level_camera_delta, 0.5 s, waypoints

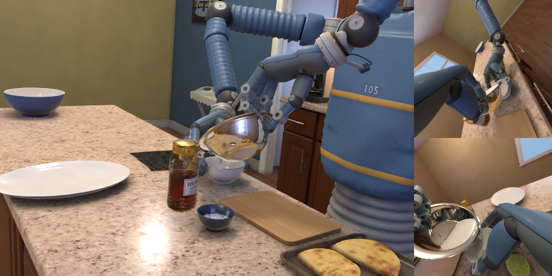R 67 379 1236, 35 55 -75, -91 0 -42, 112, tips 26 -1 198, 42 139 200, 11 135 199, -19 69 90. L 172 227 1139, -35 92 -21, 75 14 -65, 0, tips 27 -60 197, 37 -84 200, 7 -85 200, -21 -97 194. Camera 1352, 2 24 97, 100 -7 0

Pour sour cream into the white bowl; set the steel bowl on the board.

R500500500500500500485t501508501i500496500m500495499r500500500 L498495503498500500500t500474490i499521490m500508496r500504499
